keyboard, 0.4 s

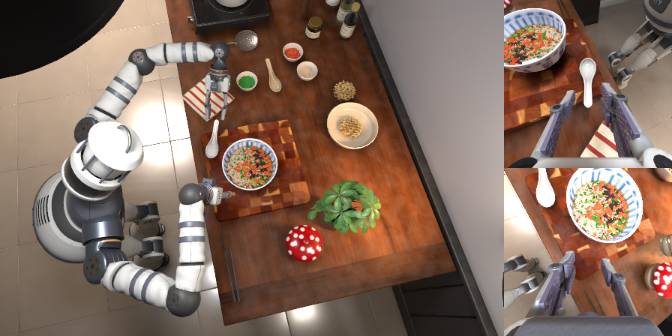R -78 1211 360, 28 91 31, 95 -21 -25, 44. L -107 1253 680, -9 77 -64, -99 0 14, 43. Camera 1382, 2 94 35, 100 -2 0

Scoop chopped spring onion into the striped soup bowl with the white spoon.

R> d13 r6 s95 k6 e3 l3 L> w1
